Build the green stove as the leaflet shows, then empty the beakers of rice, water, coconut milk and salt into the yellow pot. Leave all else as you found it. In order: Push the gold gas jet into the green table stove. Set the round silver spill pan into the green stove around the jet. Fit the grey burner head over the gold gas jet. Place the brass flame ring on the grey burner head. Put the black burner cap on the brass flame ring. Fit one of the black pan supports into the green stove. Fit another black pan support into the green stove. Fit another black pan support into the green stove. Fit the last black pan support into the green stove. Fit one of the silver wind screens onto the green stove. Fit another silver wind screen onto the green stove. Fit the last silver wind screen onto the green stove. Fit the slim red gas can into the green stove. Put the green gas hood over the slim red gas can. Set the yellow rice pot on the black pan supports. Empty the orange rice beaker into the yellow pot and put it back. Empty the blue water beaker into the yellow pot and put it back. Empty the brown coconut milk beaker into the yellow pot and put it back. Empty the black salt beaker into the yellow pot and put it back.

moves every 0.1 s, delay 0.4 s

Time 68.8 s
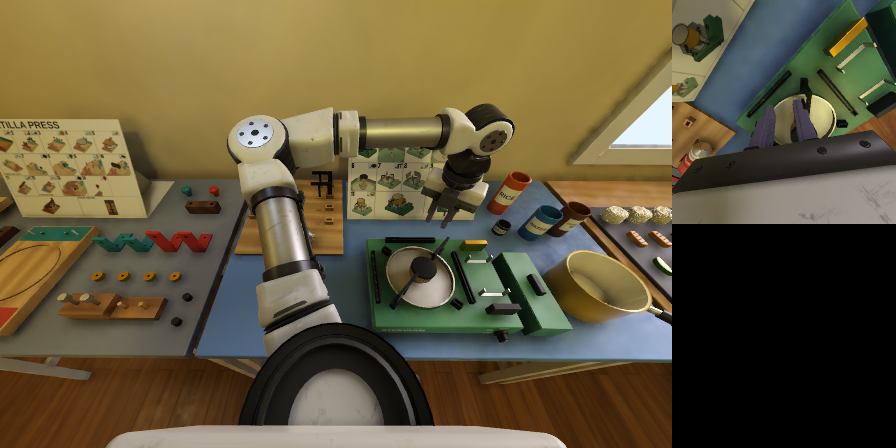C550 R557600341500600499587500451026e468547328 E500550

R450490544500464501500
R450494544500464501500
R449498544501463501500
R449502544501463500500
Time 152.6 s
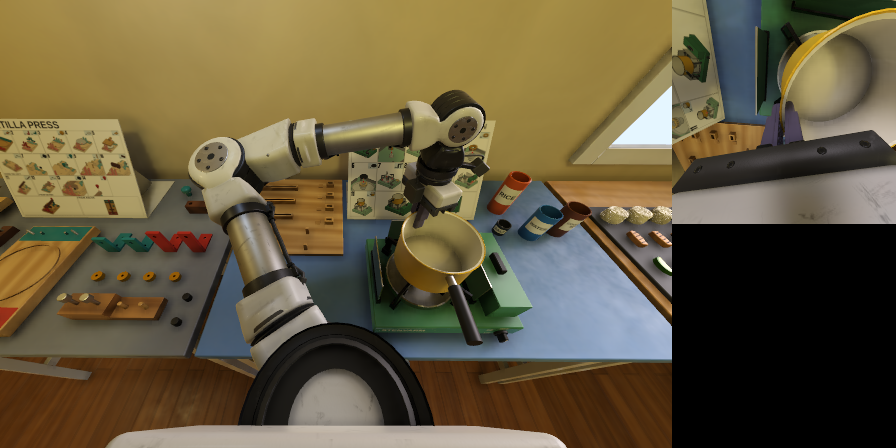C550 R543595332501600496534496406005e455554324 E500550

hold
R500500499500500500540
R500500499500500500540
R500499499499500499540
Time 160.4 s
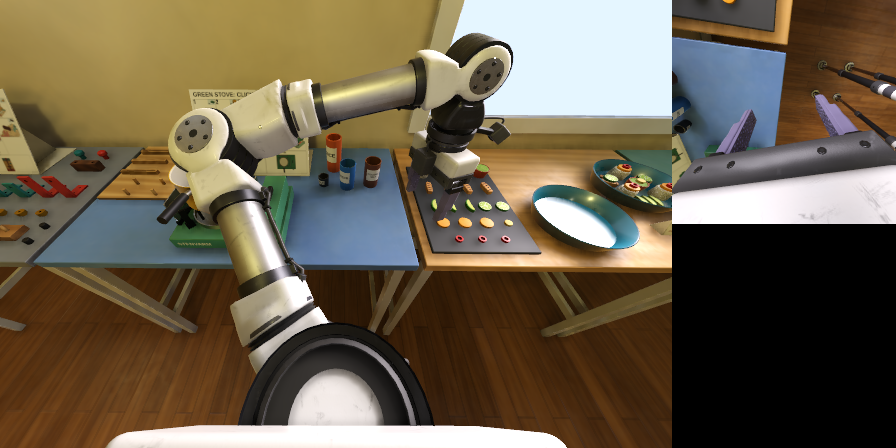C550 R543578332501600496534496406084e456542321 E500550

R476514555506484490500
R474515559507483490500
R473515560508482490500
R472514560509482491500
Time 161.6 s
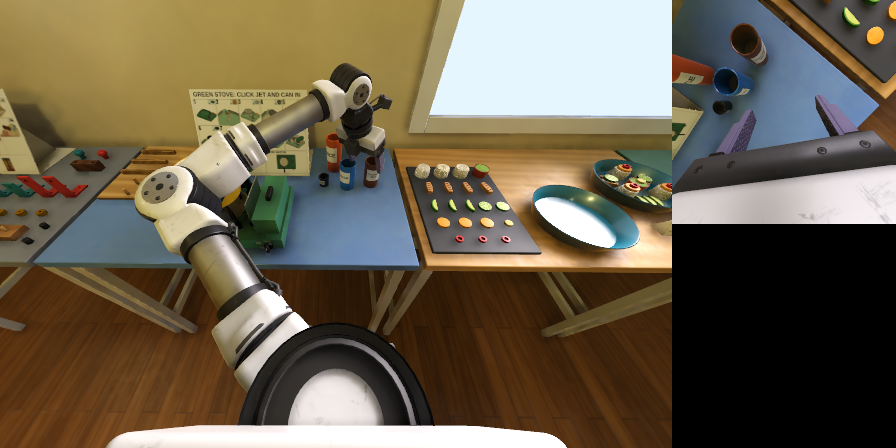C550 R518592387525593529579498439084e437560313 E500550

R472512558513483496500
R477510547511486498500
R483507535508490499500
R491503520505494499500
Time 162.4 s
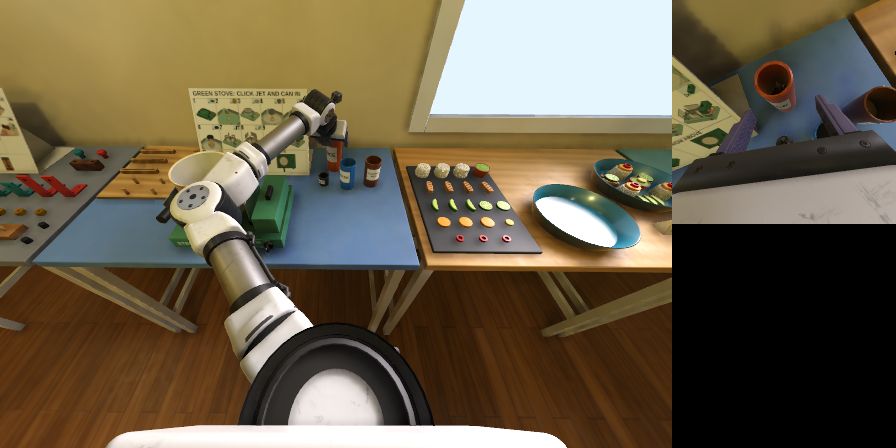C550 R494601433513576564598500480084e442571318 E500550

hold
R501499500
R502499501
hold
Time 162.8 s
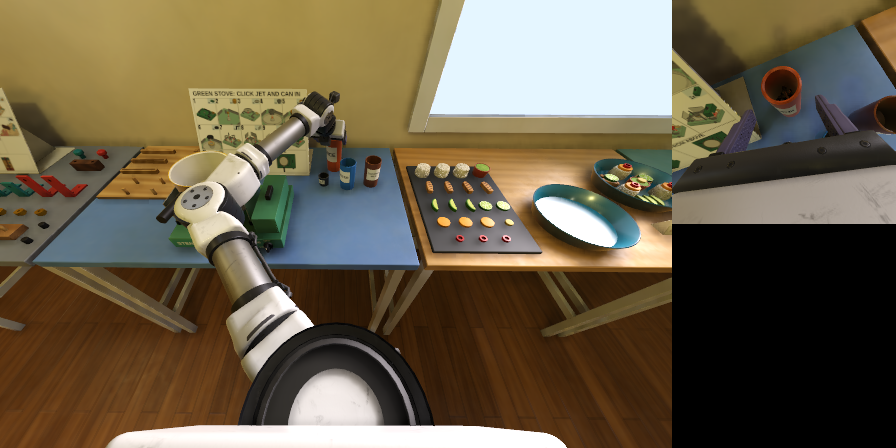C550 R494602435512574566598500482084e442571319 E500550

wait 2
R501515504
R502530510
R503535515
R503530518
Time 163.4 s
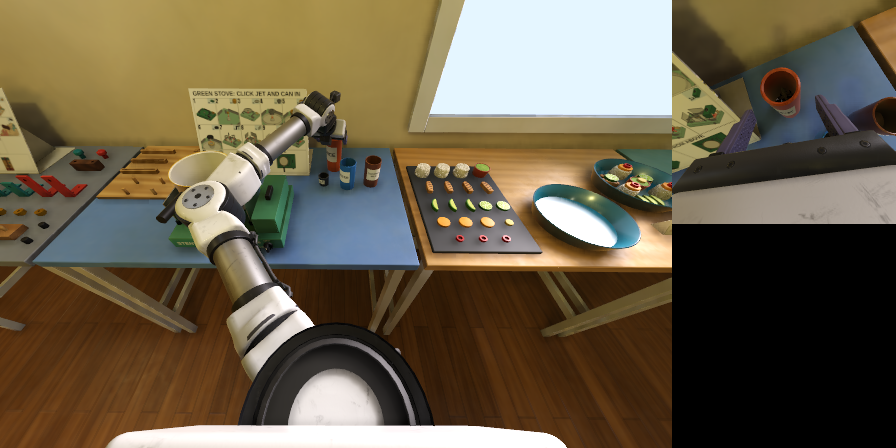C550 R494601435512574566598500482084e442571319 E500550

R503525518
R503520517500500501500
R502512511
hold
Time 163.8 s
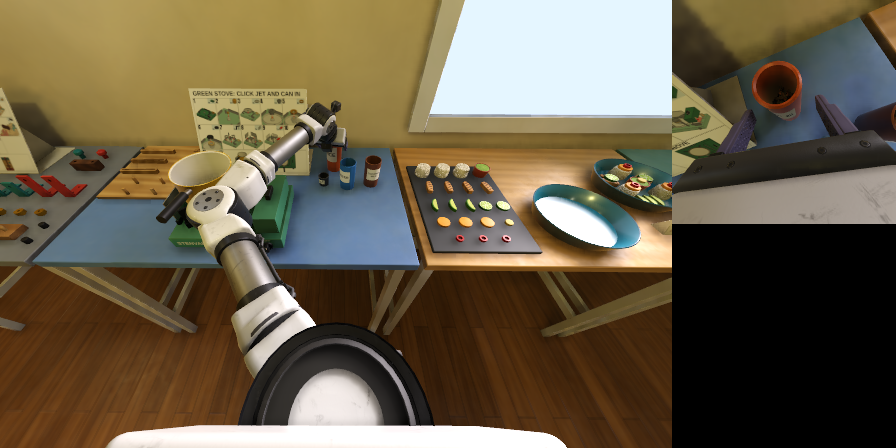C550 R495611439512574566598500482084e445576321 E500550

R499500500
hold
hold
hold
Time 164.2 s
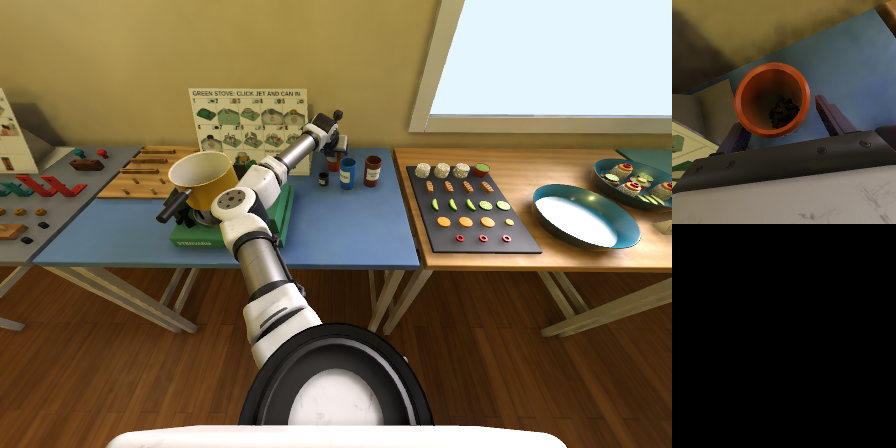C550 R496619446512574566598500482084e452580325 E500550

R500500500500500500493
hold
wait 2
R500500500500500500493
hold
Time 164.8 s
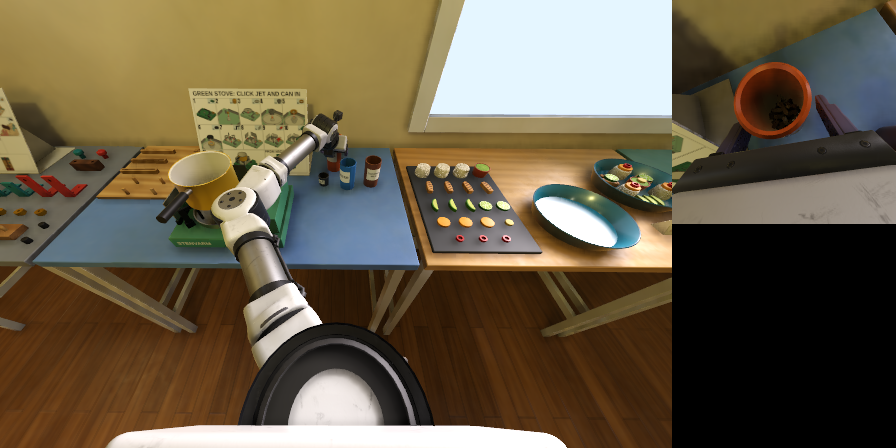C550 R496620446512574566598500482084e452580325 E500550

R500500500500500500493
hold
R500499500500500500493
hold
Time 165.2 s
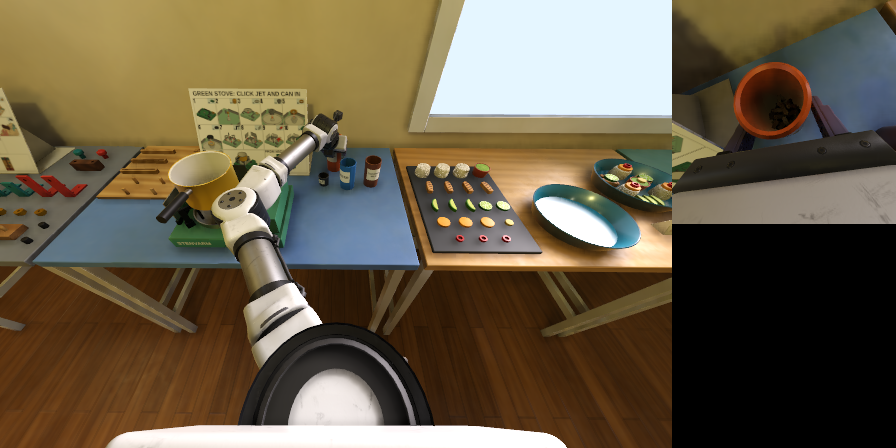C550 R496620446512574566598500482070e452580325 E500550

R500500500500500500493
hold
hold
hold
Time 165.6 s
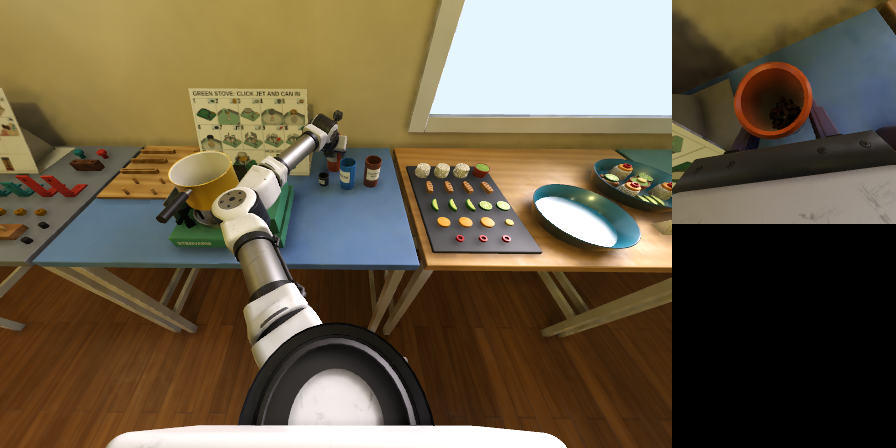C550 R496620446512574566598500482058e452580325 E500550

R500493500
R499485498500499499500
R491474487499496498500
R481467475497492497500
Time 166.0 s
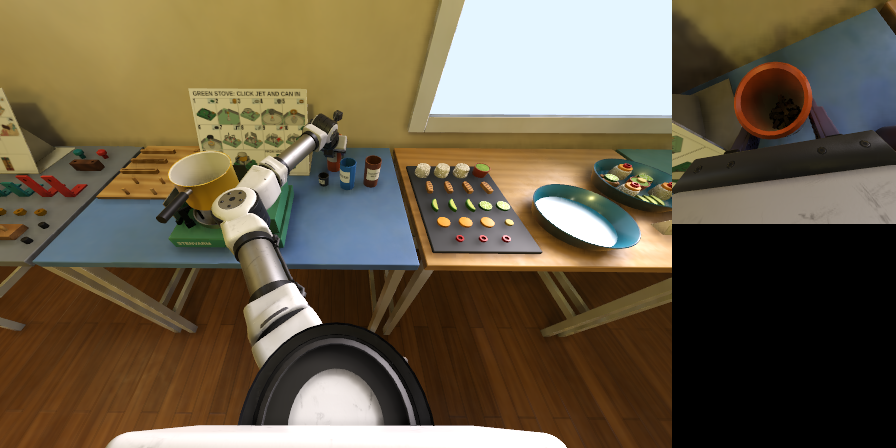C550 R496620446512574566598500482058e452580325 E500550

R474461469496489497500
R473460466496488496500
R472461464496487496500
R471463463496487496500
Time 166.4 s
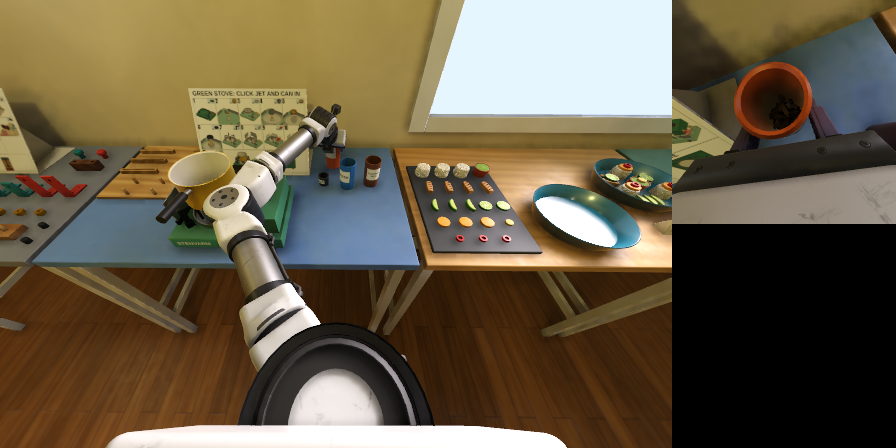C550 R493612442510575565599498486058e449577323 E500550

R469466461496487495500
R468470459497487495500
R467475456497487495500
R466480455497487495500
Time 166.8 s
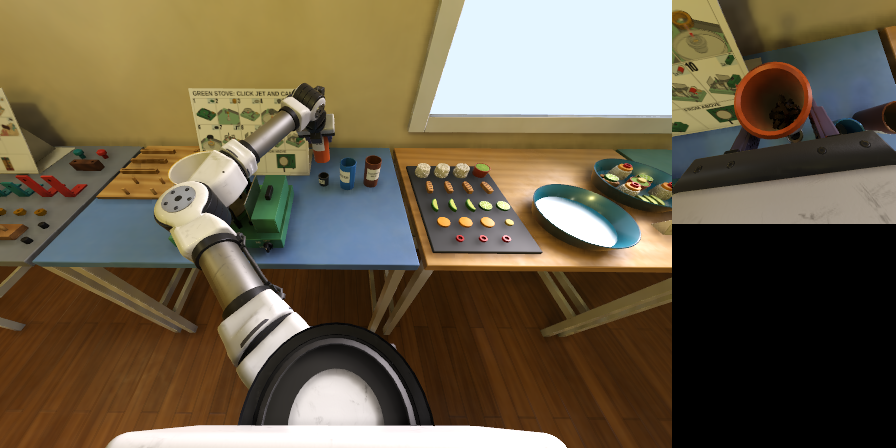C550 R482596428503578563600493504058e438568315 E500550

R464486454497487494500
R464491453497487494500
R464495451497487494500
R464498451498487495500
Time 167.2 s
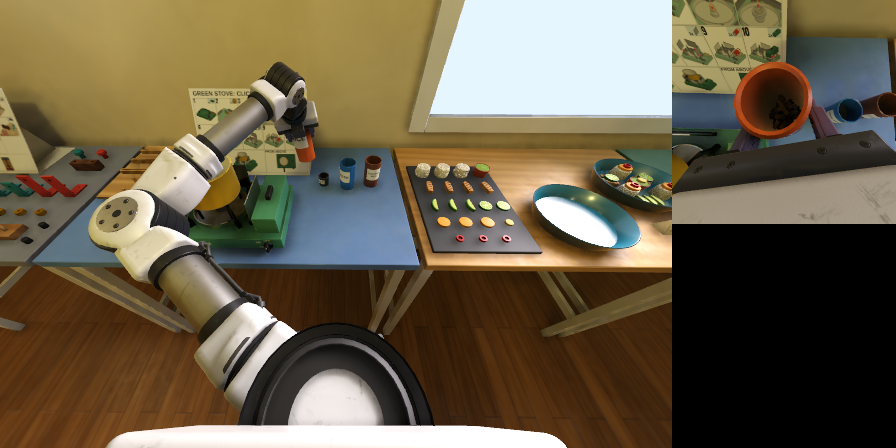C550 R469585410498580559596486523058e427562302 E500550

R463500452498487495500
R464500453498488495500
R469500459499490495500e488512460
R476500468499492496500e492510469
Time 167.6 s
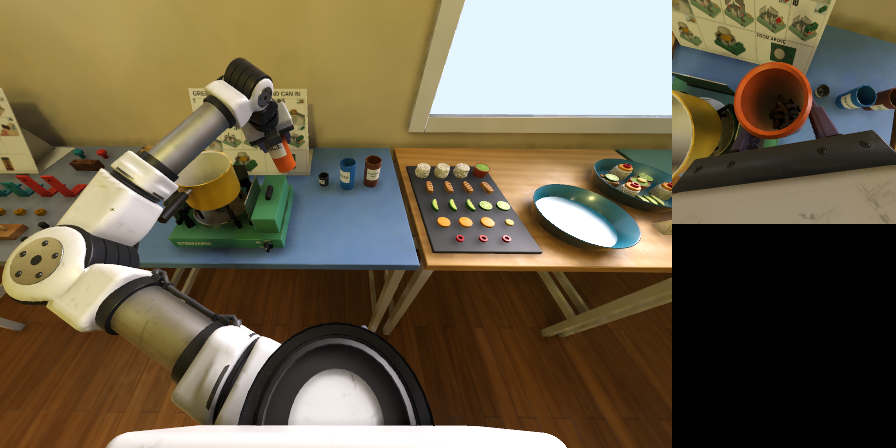C550 R454581390493583556589480541058e417560285 E500550

R487500482499495497500
hold
hold
hold
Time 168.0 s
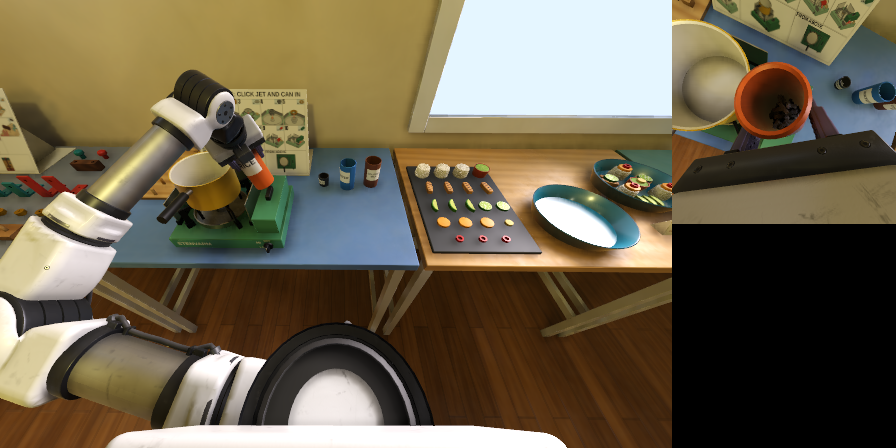C550 R441582372490584553580475555058e410564266 E500550

R499500500
hold
hold
R499497497499500488500
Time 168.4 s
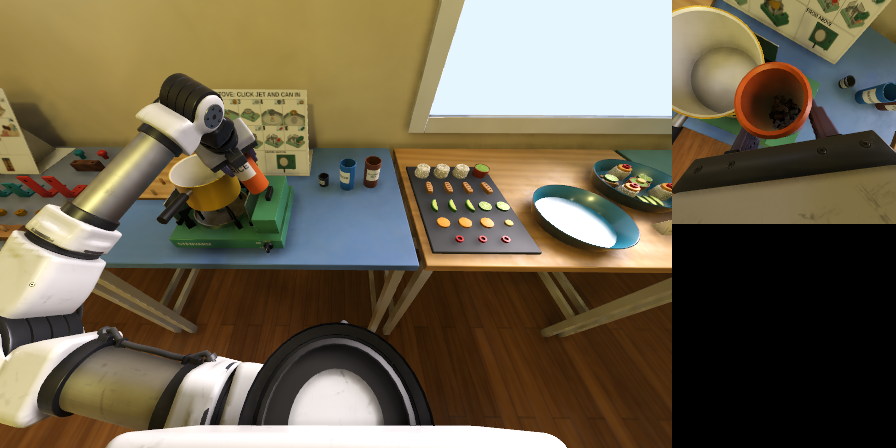C550 R439582369490585552578474557058e409565262 E500550

R498494495498500476500
R497494496497500471500
R498496499497500471500
R499495501497500470500
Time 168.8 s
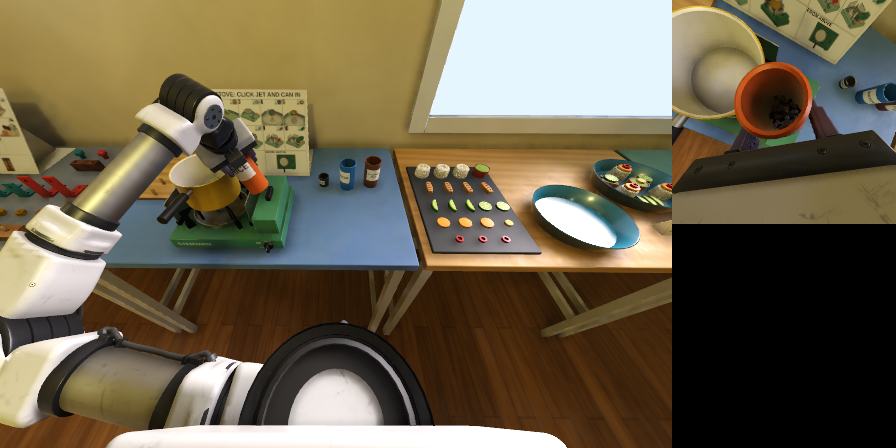C550 R438582369492585552577473557058e409566262 E500550

R498493500497500470500
R498491500497499470500
R498491500497499471500
R498492501498500473500
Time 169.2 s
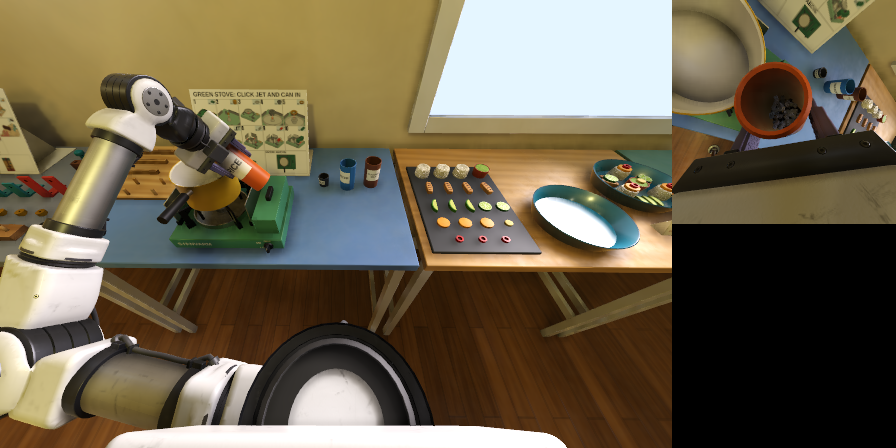C550 R438580368527583549560446559058e409575261 E500550

R497493501498500475500
R497494500498500478500
R498495500498500482500
R498495500499500485500
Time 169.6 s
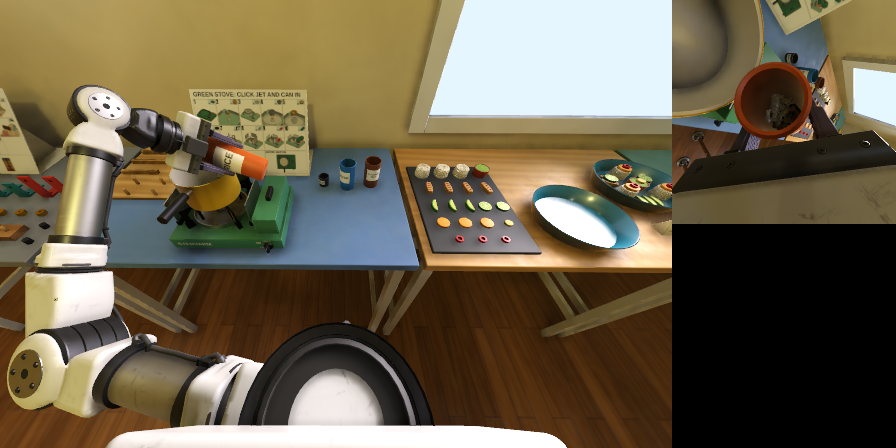C550 R437576368560566546532428562058e410584264 E500550

R497496500499500486500
R496495500499500486500
R496495501499500487500
R496493501499500488500
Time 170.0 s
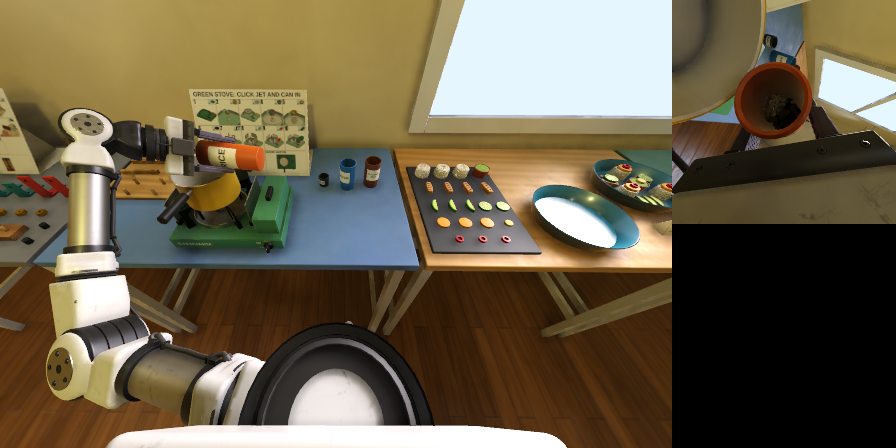C550 R436574368577546544509424564058e412592266 E500550

R496491501498500487500
R496490500498500487500
R495489500499500487500
R495487500499500487500
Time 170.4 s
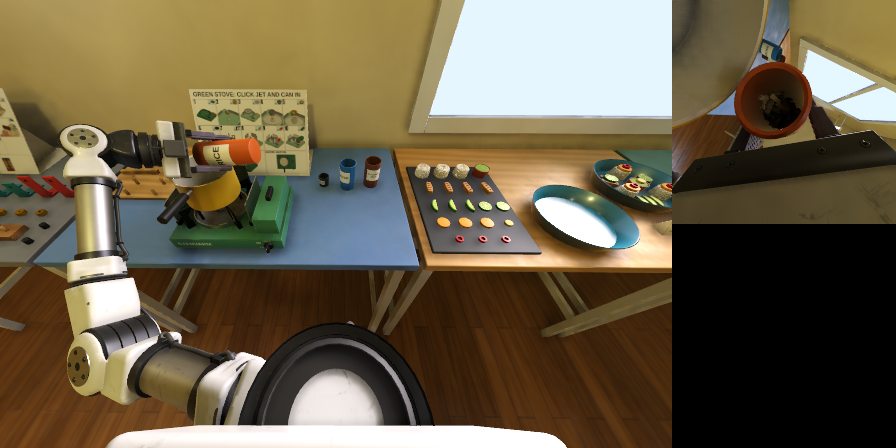C550 R434572368585531544494424565058e413596268 E500550

R494486501499500487500
R494485501499500487500
R494484501499500487500
R494485500499500487500
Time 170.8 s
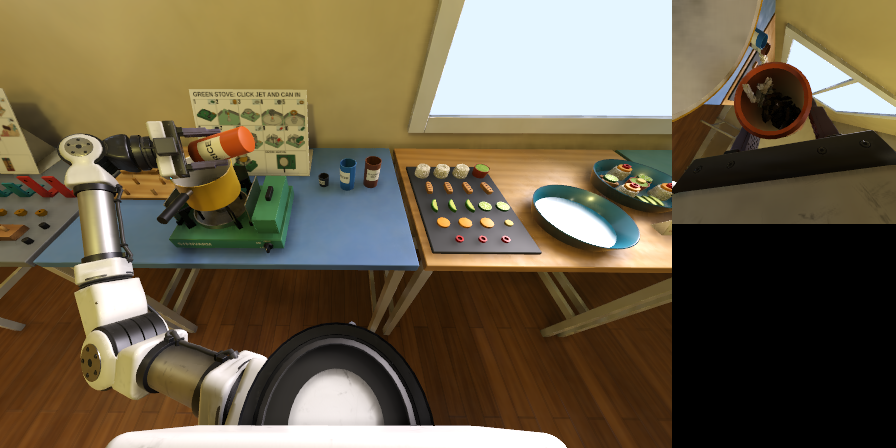C550 R432567368589515543480428566058e414599270 E500550

R493486500499500487500
R492487501499500487500
R492487501499500486500
R492489501498500486500
